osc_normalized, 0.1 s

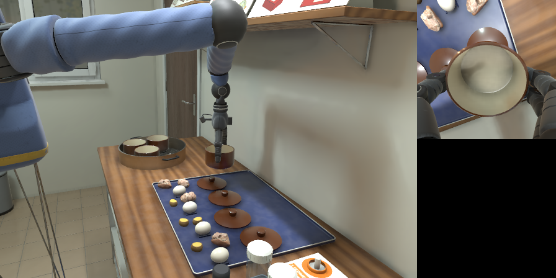R 792 -298 161, 0 -1 -100, 75 66 -1, 117, tips 0 -70 177, 15 69 178, -15 70 178. Base. Camera -81 -1188 599, 64 71 -29, 74 -67 2

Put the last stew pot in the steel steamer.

[0.015, 0.149, 0.000, 0.000, 0.000, 0.000, -0.34, 0.000, 0.000, 0.000, 0.000, 0.000, 0.000, 0.000, 0.000, 0.000, 0.000, 0.000, 0.000]
